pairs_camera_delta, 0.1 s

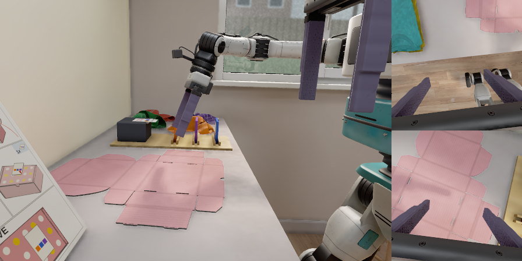R -51 -8 790, -37 92 11, -14 -17 97, 128. L 183 -47 365, -3 98 21, -3 -21 98, 128. Camera 277, 3 -98 -21

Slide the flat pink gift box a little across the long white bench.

R: position x=+13 y=-5 z=+15 rotation rx=+1.9 ry=+6.3 rz=-3.0 | L: position x=+0 y=+0 z=+0 rotation rx=+0.1 ry=+0.0 rz=+0.0
